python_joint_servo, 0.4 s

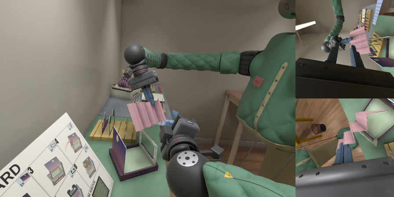R joints 83 32 -79 108 -67 85 6, 637 42 275, -39 33 -86, 84 -26 -48, 0. L joints 70 78 -85 123 1 46 -34, 586 233 299, -1 -100 4, 29 -4 -95, 30. Torso joints 713. Camera 694 681 519, -6 -94 -33, -100 3 8
right.servo_j([1.443, 0.560, -1.380, 1.887, -1.163, 1.475, 0.109])
right.gripper.move(0.000)
left.servo_j([1.216, 1.361, -1.487, 2.144, 0.023, 0.811, -0.595])
left.gripper.move(0.030)
torso.move(0.713)

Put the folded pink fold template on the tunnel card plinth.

right.servo_j([1.516, 0.468, -1.466, 1.888, -1.399, 1.571, -0.106])
left.servo_j([1.217, 1.361, -1.486, 2.145, 0.022, 0.809, -0.594])
